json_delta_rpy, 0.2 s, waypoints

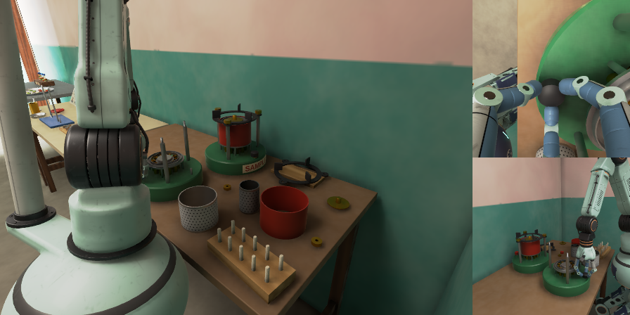R 212 239 85, -1 0 -100, 80 -60 0, 26, tips 0 -21 146, 19 8 146, -18 11 146. Base. Camera -312 -427 506, 79 43 -43, 47 -88 -2

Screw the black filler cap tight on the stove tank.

{"arm": {"position": {"x": -0.7, "y": -0.6, "z": 0.8}, "rotation": {"roll": 0.0, "pitch": 0.0, "yaw": -0.3}, "grip": 0.17, "thumb": {"thumb_x": 0.0, "thumb_y": -1.5, "thumb_z": 0.0}, "index": {"index_x": 1.1, "index_y": 0.0, "index_z": 0.0}, "middle": {"middle_x": -0.5, "middle_y": 0.6, "middle_z": 0.0}}, "base": {"forward": 0.0, "left": -0.1, "turn_left": 0.0}}
